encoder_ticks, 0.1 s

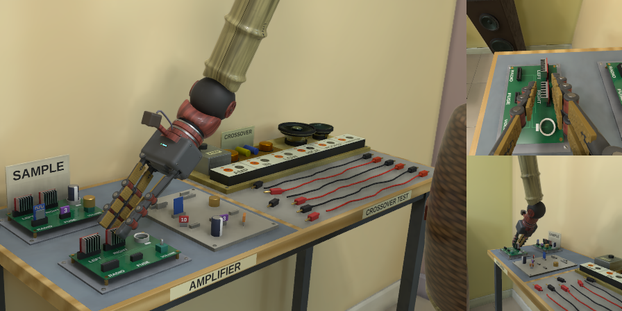R joints -8 40 44 74 98 40 29, 673 263 63, 28 67 -68, 93 -38 1, 26. Torso joints 391. Camera 131 1127 509, 35 -89 -30, -92 -39 6
1961,2508,2545,2891,3166,2499,2381,26,391

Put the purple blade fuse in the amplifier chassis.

1962,2506,2544,2893,3164,2500,2383,26,391
